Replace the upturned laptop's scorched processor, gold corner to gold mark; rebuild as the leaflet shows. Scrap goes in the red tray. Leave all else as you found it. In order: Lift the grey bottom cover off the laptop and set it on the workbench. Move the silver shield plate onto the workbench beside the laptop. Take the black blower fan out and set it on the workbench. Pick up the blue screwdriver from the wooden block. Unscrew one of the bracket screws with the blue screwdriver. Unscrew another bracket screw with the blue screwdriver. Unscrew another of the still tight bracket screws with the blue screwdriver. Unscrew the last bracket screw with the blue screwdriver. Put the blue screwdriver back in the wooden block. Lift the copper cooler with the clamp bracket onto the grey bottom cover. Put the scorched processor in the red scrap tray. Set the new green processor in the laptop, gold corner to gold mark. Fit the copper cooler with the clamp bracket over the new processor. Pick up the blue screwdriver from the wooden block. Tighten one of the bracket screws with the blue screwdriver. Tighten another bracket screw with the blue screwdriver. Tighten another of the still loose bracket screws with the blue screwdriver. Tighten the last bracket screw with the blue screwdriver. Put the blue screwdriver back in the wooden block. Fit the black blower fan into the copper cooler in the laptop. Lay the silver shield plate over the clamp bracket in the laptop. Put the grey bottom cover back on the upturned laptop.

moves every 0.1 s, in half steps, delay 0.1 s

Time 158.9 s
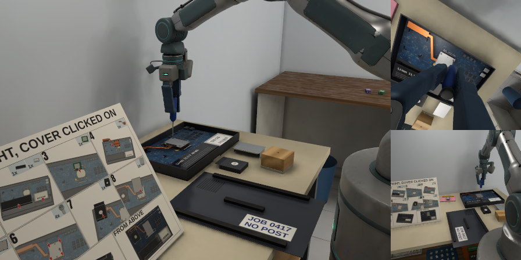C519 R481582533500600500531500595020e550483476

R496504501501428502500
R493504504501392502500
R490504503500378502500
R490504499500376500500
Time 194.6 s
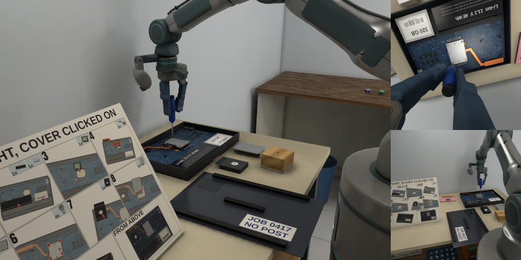C519 R478582529500600500417500444020e547484474

R511502496502372501500
R512502499501372502500
R512502501501372502500
R511502502500372502500
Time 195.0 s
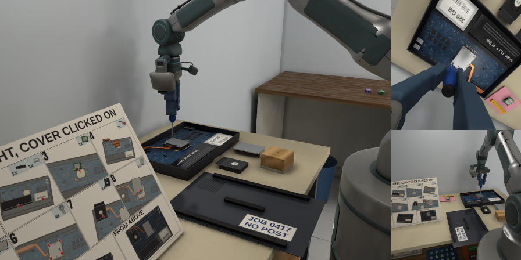C519 R480582528500600500491500400020e549481474

R508502504500372500500
R507502506500372500500
R505502507502374501500
R504502508500374503500
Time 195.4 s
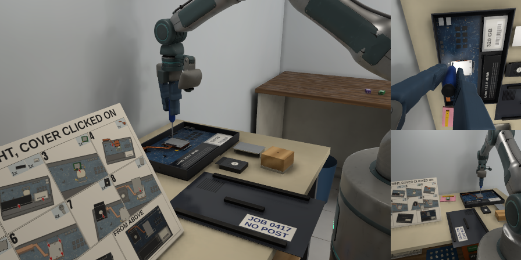C519 R482582530501600500571499429020e550481474

R502502509501372502500
R498502510501372502500
R496502507500372502500
R496502506500380502500
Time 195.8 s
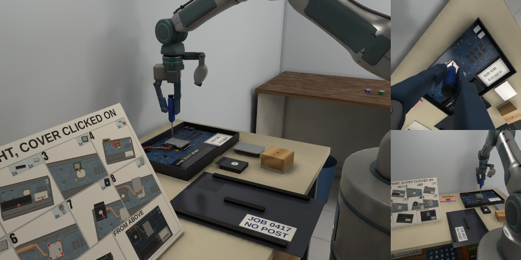C519 R482582532501600500600500509020e550482475

R497496504502422502500
R498490499501466503500
R499488497
hold
